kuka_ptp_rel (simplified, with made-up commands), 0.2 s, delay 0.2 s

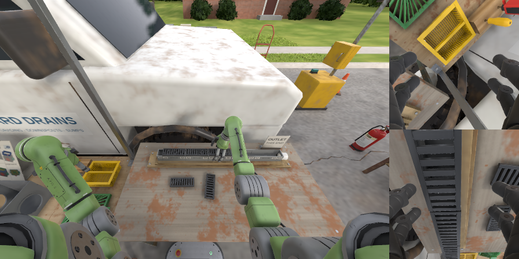R joints 0 14 48 41 60 -128 -131, 596 -134 964, 0 25 -97, -100 1 0, 96, tips 18 -56 147, 18 56 147, -18 56 147, -18 -56 147. L joints 46 -11 71 66 42 -123 -134, 441 568 1093, 31 32 -89, 57 68 45, 96, tips 18 57 147, 18 -55 147, -18 -56 147, -18 57 147. Torso joints 802. Base. Head 0 45. Camera 117 1 1651, 70 0 -71, 0 -100 0

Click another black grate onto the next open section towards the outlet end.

R: PTP_REL {A1 -4.12, A2 -9.31, A3 5.07, A4 6.52, A5 1.38, A6 1.39, A7 3.65}
R: GRIP(96.4)
L: PTP_REL {A1 -0.10, A2 0.11, A3 -0.08, A4 -0.09, A5 -0.10, A6 0.05, A7 0.03}
L: GRIP(96.3)
